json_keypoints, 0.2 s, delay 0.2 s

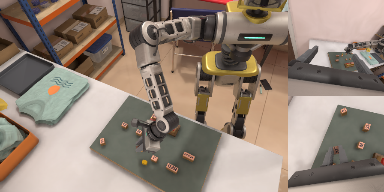R 494 -420 98, 10 -53 -84, -98 -19 0, 18. L 373 109 440, 66 -71 -24, -71 -69 13, 110. Base. Camera 801 -290 831, -60 -16 -78, -15 99 -8
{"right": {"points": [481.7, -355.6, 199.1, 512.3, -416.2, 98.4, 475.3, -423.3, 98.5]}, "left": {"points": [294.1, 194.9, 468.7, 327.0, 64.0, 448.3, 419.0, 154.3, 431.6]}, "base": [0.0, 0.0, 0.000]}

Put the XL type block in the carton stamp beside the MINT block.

{"right": {"points": [422.3, -354.4, 217.9, 474.0, -395.7, 117.2, 459.3, -409.3, 117.3]}, "left": {"points": [293.8, 195.0, 468.4, 326.8, 64.1, 448.1, 418.8, 154.5, 431.4]}, "base": [-0.1, 0.0, 0.000]}
